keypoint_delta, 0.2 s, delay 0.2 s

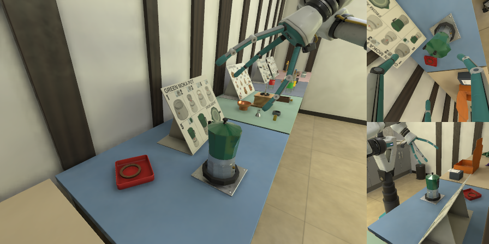R 159 89 468, -65 75 13, -15 4 -99, 175, tips 0 -96 200, 84 48 200, -84 49 200. Camera 419, 0 41 91, 100 0 0

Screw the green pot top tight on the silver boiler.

R517495497477478502478478502t500500500i500500500m500500500
